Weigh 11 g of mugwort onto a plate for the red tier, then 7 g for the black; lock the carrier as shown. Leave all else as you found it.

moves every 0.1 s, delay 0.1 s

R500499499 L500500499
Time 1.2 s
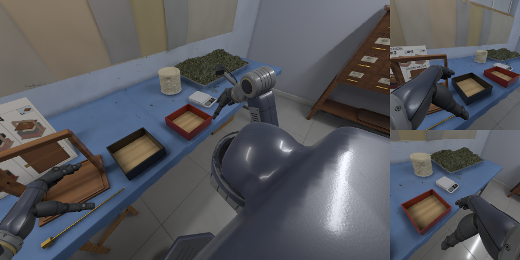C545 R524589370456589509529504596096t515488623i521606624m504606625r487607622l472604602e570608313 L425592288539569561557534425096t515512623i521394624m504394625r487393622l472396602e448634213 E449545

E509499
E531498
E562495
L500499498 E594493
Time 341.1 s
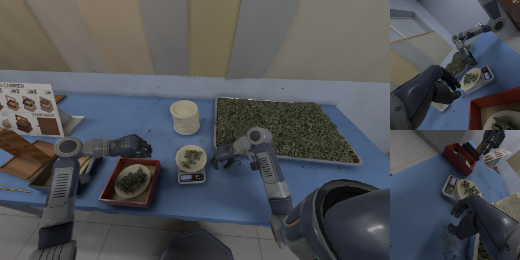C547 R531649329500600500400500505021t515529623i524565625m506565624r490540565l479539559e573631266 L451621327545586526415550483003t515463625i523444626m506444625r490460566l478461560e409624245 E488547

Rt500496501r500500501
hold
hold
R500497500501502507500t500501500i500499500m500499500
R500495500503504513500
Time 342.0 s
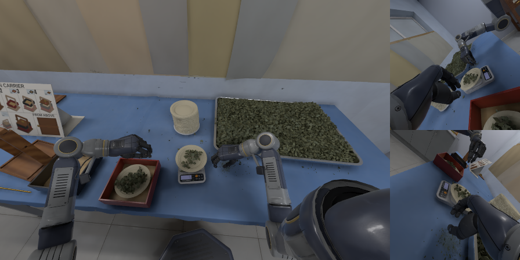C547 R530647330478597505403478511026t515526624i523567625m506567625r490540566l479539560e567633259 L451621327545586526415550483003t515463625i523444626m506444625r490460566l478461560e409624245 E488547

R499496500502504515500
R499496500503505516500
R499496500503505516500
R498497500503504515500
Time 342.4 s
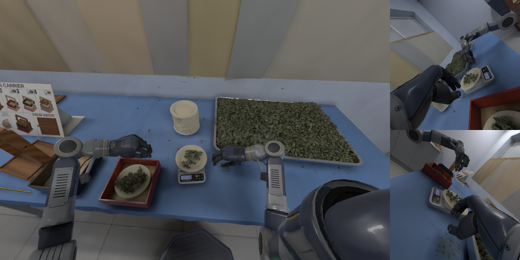C547 R529645331456589511412455516026t515526624i523567625m506567625r490540566l479539560e560635254 L451621327545586525415550483003t515463625i523444626m506444625r490460566l478461560e409624245 E488547

R497498500503504515500
R496499500503504516500
R493501501503503516500
R490503502504501516500
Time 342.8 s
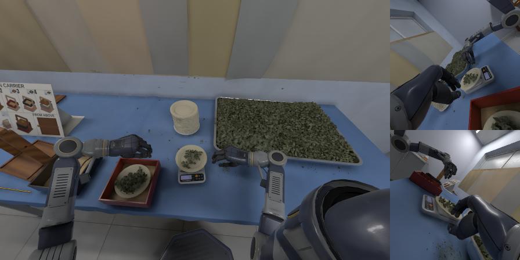C547 R527643331437575518427434519026t515526624i523567625m506567625r490540566l479539560e554636251 L451621327545586525415550483003t515463625i523444626m506444625r490460566l478461560e409624245 E488547

R488504503505500516500
R489505503504500514500
R493504501502500508500
R498501500501500503500
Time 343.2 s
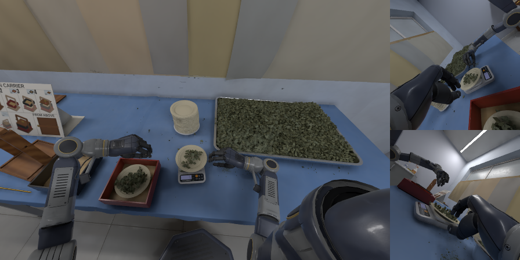C547 R521644333421557523445418515026t515526624i523567625m506567625r490540566l479539560e552636250 L451621327545586526415550483003t515463625i523444626m506444625r490460566l478461560e409624245 E488547

hold
hold
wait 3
R499499499
hold
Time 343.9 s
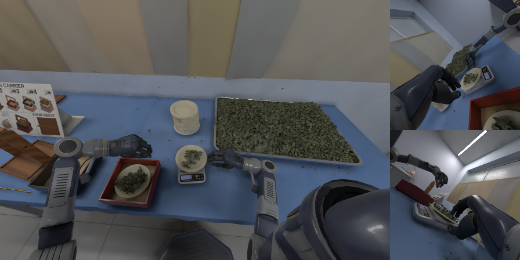C547 R521645333420555523447416515026t515526624i523567625m506567625r490540566l479539560e552636250 L451621327545586526415550483003t515463625i523444626m506444625r490460566l478461560e409624245 E488547

hold
R500500499
hold
R499500499
R494500502
R488501504
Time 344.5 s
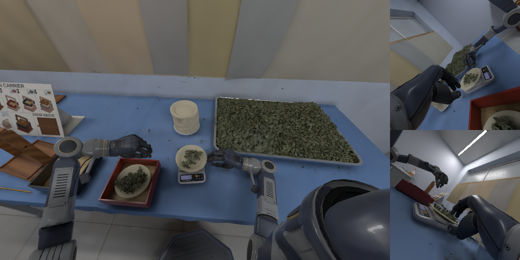C547 R520645333420555523447416515026t515526624i523567625m506567625r490540566l479539560e552636250 L451621327545586526415550483003t515463625i523444626m506444625r490460566l478461560e409624245 E488547

R488501504
R490500503
R492499502
R492499502
